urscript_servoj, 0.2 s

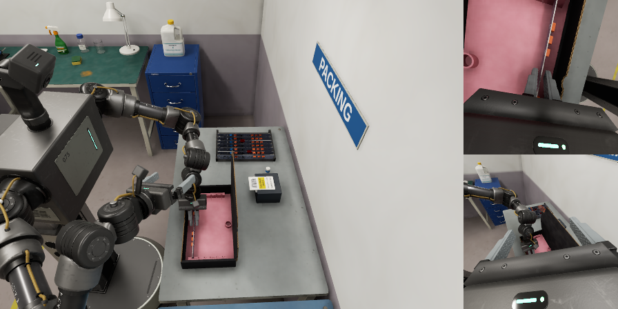R joints 76 48 -32 129 -63 9 -90, 472 -121 480, 31 89 -34, 94 -22 27, 110. L joints 64 19 -82 98 -66 -20 -105, 476 6 40, 6 -42 -91, -99 -13 -1, 13. Torso joints 815. Base. Camera 664 -607 1086, -4 70 -71, 100 8 2
servoj([1.3195, 0.8455, -0.5588, 2.2512, -1.0965, 0.1651, -1.5712]) # right
rq_move(0) # right
servoj([1.1213, 0.3271, -1.4276, 1.7106, -1.1601, -0.3540, -1.8288]) # left
rq_move(224) # left
set_torso([0.815])
set_base([0.000, 0.000, 0.0000])

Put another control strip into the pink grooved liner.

servoj([1.3199, 0.8453, -0.5588, 2.2521, -1.0967, 0.1646, -1.5702]) # right
servoj([1.1775, 0.3449, -1.3979, 1.7781, -1.2239, -0.3244, -1.7314]) # left
set_base([0.000, 0.000, -0.0001])
